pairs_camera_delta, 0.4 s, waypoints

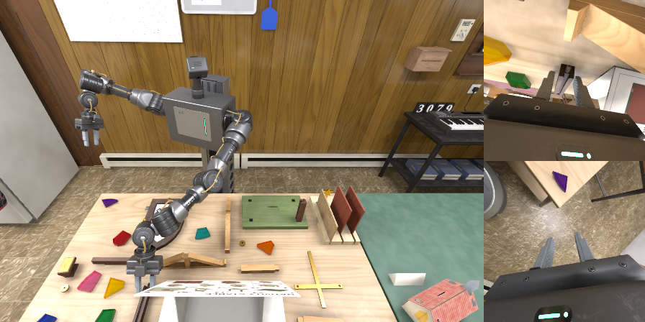R -747 -90 1118, -9 96 25, -39 20 -90, 39. L -340 461 796, -1 100 6, 100 1 1, 37. Base. Camera 882, 1 -79 -62

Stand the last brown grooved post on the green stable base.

R: position x=+0 y=+0 z=+0 rotation rx=-0.2 ry=+0.1 rz=+0.0 | L: position x=+0 y=+3 z=+0 rotation rx=+0.0 ry=-0.2 rz=-0.2 | base forward=+0 left=+0 turn_left=-0.1
